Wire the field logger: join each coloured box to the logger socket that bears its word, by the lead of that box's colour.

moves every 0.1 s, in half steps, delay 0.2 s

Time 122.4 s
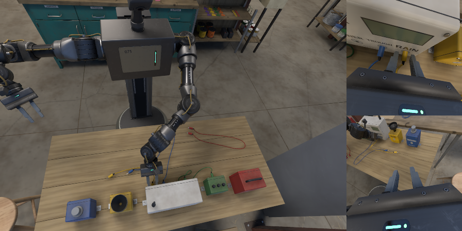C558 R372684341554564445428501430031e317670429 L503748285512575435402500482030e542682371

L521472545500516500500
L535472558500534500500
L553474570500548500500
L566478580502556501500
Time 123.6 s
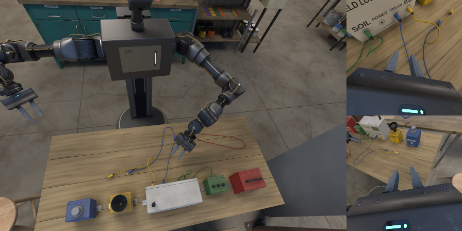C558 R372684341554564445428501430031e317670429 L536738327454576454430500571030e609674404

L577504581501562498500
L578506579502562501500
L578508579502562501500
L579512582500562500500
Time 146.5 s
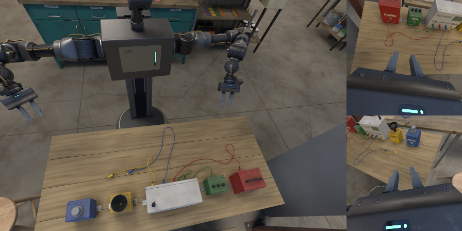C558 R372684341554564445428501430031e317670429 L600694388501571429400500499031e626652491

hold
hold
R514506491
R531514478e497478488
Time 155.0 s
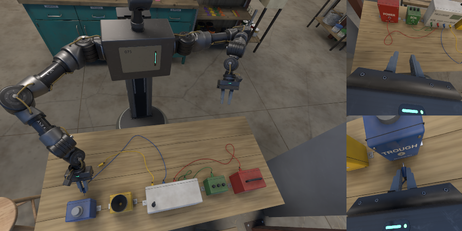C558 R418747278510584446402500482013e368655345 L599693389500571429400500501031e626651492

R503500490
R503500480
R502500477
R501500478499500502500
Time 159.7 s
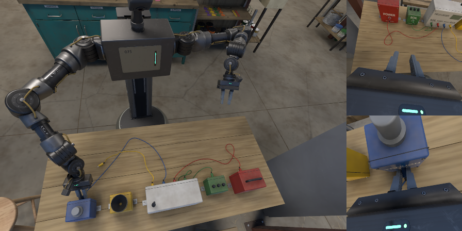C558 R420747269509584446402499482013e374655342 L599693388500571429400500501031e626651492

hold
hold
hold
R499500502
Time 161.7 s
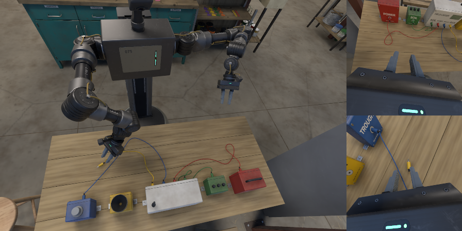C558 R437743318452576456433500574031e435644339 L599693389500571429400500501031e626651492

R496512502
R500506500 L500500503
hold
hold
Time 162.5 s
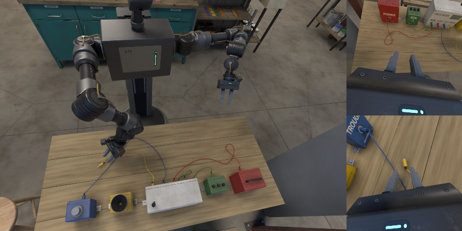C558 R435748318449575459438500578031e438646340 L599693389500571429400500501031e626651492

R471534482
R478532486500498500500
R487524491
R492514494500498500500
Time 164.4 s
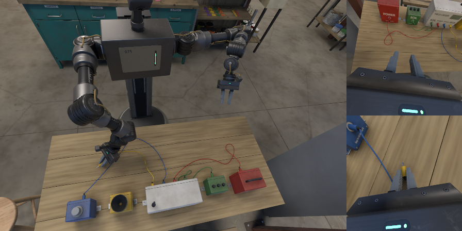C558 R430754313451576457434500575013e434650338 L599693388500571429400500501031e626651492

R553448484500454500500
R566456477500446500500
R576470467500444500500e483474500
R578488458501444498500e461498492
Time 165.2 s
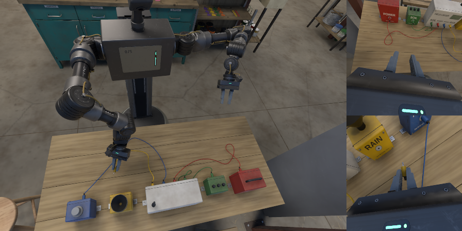C558 R456744301491576436401499513013e423643336 L599693389500571429400500501031e626651492

R526518450498462499500e422544495 L500500500
R518514459500470497500e434538496
R508510469500482497500e454528499
R504508478500492500500e480520500
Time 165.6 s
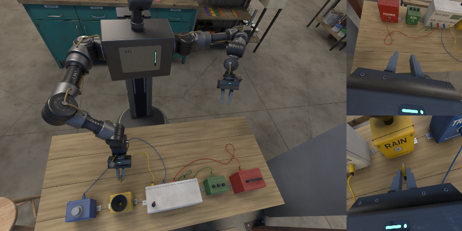C558 R462747290509576435401499486013e408652335 L599693388500571429400500501031e626651492

R501504488e491514499
Re496508499
hold
hold
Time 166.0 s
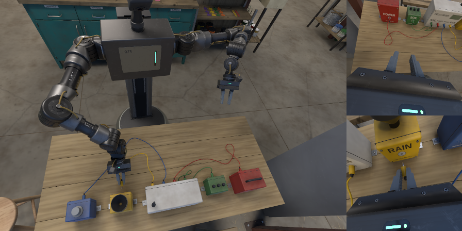C558 R463748287511576436402499482013e405655335 L599694388500571429400500501031e626651492

hold
R501500488
R502500477
R503498472498500499500
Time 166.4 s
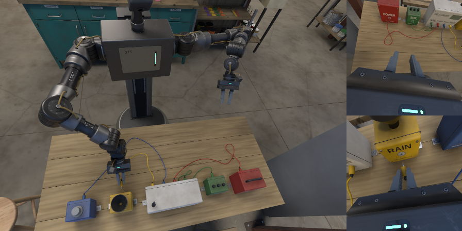C558 R463748286511576436402499482013e405655335 L599693388500571429400500501031e626651491

R502498477
R502500484
R502500487
R501500488
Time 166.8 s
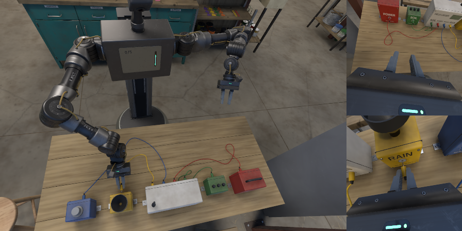C558 R463748281511575435402500482013e406656335 L599693388500571429400500501031e626651491

R501500488
hold
hold
hold
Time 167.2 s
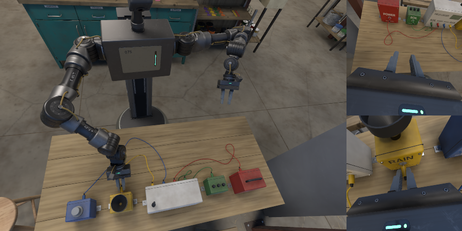C558 R464748280512576436402500482013e406656335 L599693389500571429400500501031e626651492

R500500490
R502500484
R503500480
R503500480
R503500475
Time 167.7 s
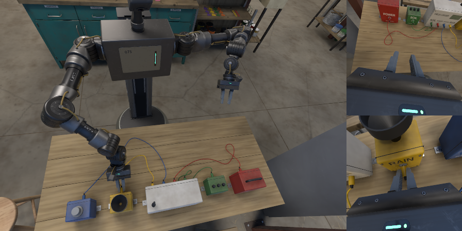C558 R464748279511576436402500482013e407656335 L599693389500571429400500501031e626651491

R506500472
R504500474 L501502496
hold
hold
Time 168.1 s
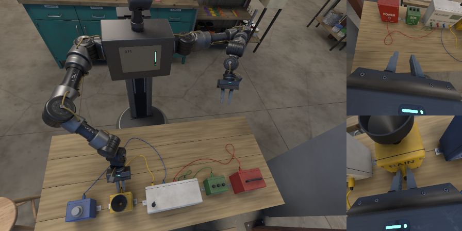C558 R464748278511577437402499482013e408657335 L599693389500571429400500501031e626651492

hold
R502498487
R501498496e502492501
R500498500e500492500
R499498504
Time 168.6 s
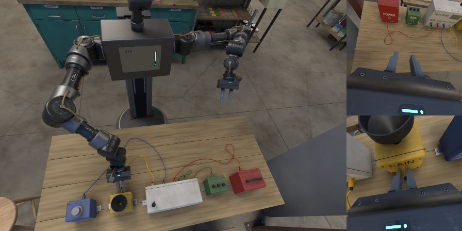C558 R464748278511576437402500482013e408656335 L599693389500571429400500501031e626651492

R499498504
hold
hold
R499498504500500500518
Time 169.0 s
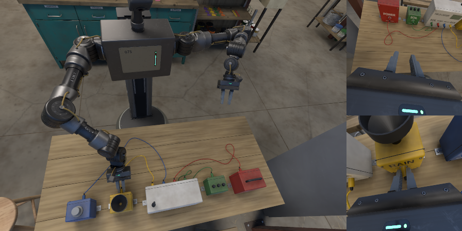C558 R464748278512575435402500482013e407656335 L599694388500571429400500500031e626651492

hold
hold
hold
hold
hold
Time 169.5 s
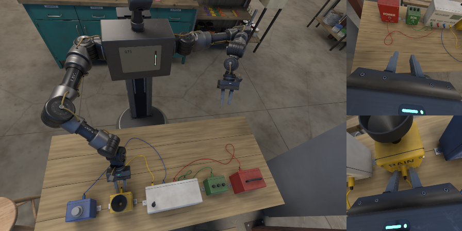C558 R464748278512575435402500482031e407655335 L599693389500571429400500501031e626651492

R500494503
R499482509
R496466519
R494450528
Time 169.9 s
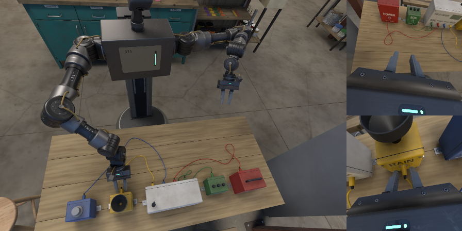C558 R464746279512576436402500482031e407654335 L599694388500571429400500501031e626651492

R493438537500500500519
R492426541
R491424543500500500534
R492428541e491442509
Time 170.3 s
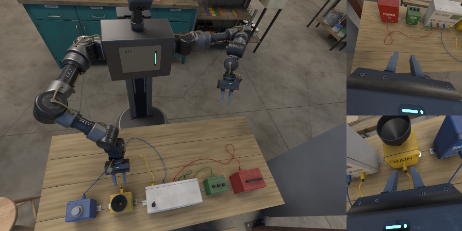C558 R462734286512575435402500482049e402645336 L599693389500571429400500501031e626651492

R495442534502502501525e499448509
R496454526e500462507
R496468519e498472506
R496478512500500500500e499480504
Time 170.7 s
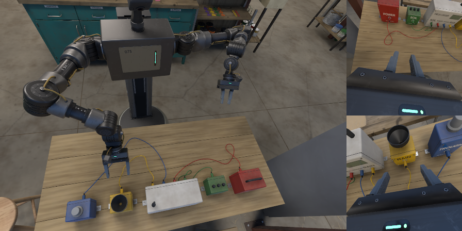C558 R461721294511575435402500483088e401635337 L599693389500571429400500501031e626651492

R498486506
hold
R500498500
hold
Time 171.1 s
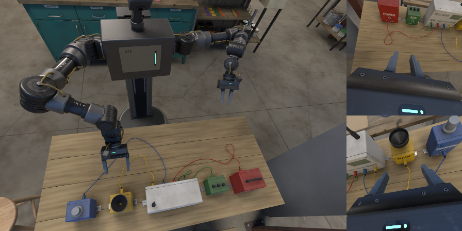C558 R461718295511575435402500483088e400632338 L599693389500571429400500501031e626651492

hold
hold
hold
hold
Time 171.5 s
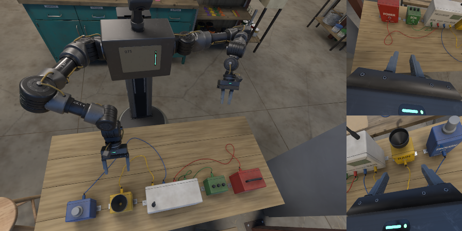C558 R461718295511575435402500483088e400632338 L599693389500571429400500501031e626651492

hold
hold
hold
hold
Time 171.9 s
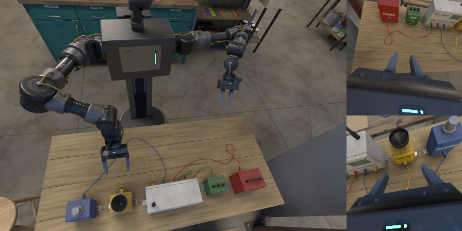C558 R461718295511575435402500483088e400632338 L599693389500571429400500501031e626651492

done
